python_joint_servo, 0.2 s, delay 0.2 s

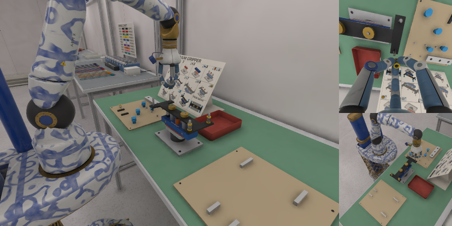R joints 17 17 30 95 -9 70 -55, 494 57 1050, 0 0 -100, 34 94 0, 8, tips 0 -10 147, 12 6 147, -11 6 146. Torso joints 504. Base. Camera 92 -544 1269, 49 75 -44, 83 -56 -1
arm.servo_j([0.300, 0.293, 0.528, 1.665, -0.153, 1.228, -0.962])
arm.gripper.move(0.008)
arm.move_thumb(0.000, -0.010, 0.147)
arm.move_index(0.012, 0.006, 0.147)
arm.move_middle(-0.011, 0.006, 0.146)
torso.move(0.504)
base.move(0.000, 0.000, 0.000)

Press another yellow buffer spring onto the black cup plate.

arm.servo_j([0.303, 0.297, 0.523, 1.677, -0.161, 1.212, -0.964])
arm.gripper.move(0.000)
arm.move_thumb(0.000, 0.000, 0.141)
arm.move_index(-0.005, -0.004, 0.136)
arm.move_middle(0.002, 0.001, 0.139)
